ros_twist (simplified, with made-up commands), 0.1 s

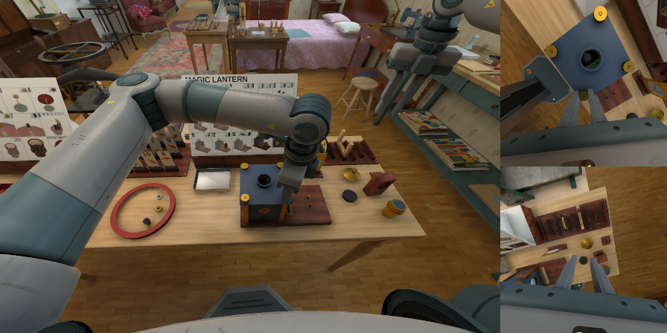R 587 -461 309, 0 0 -100, -42 -91 0, 34. L 396 -134 169, 1 0 -100, 88 -47 1, 22. Base. Camera 134 -9 618, 65 -5 -76, -8 -100 0

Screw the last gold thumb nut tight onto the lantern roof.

right_twist: {linear: {x: 0.000, y: 0.000, z: 0.000}, angular: {x: 0.00, y: 0.00, z: 0.00}}
right_gripper: {position: 0.034}
left_twist: {linear: {x: 0.000, y: 0.000, z: 0.000}, angular: {x: -0.01, y: 0.02, z: -2.05}}
left_gripper: {position: 0.000}
cmd_vel: {linear: {x: 0.000, y: 0.000}, angular: {z: 0.00}}
